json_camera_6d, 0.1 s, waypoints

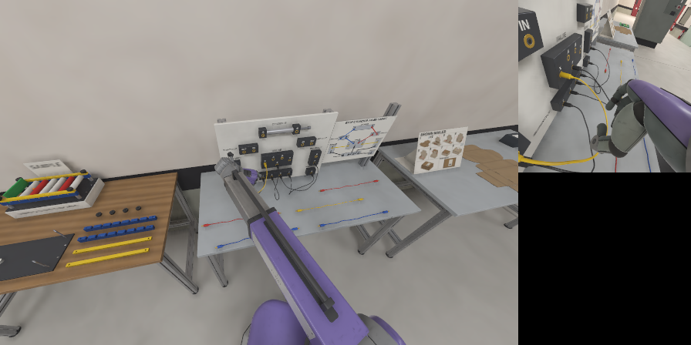R -46 35 944, -3 37 93, 100 1 3, 12, tips 17 26 104, 17 69 105, 6 36 87, -9 32 78, -18 32 71. Base. Camera 920, 0 -72 -70
{"arm": {"position": [-0.046, 0.035, 0.944], "rotation": [-0.006, -0.930, 0.367, 1.000, 0.005, 0.030], "gripper": 0.012, "thumb": [0.017, 0.026, 0.104], "index": [0.017, 0.069, 0.105], "middle": [0.006, 0.036, 0.087], "ring": [-0.009, 0.032, 0.078], "little": [-0.018, 0.032, 0.071]}, "base": [0.000, 0.000, 0.000]}

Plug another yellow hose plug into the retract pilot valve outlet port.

{"arm": {"position": [0.058, 0.064, 0.959], "rotation": [0.198, -0.919, 0.341, 0.977, 0.158, -0.142], "gripper": 0.011, "thumb": [0.017, 0.026, 0.104], "index": [0.017, 0.070, 0.105], "middle": [0.007, 0.035, 0.085], "ring": [-0.009, 0.031, 0.077], "little": [-0.018, 0.032, 0.071]}, "base": [0.000, 0.000, 0.000]}
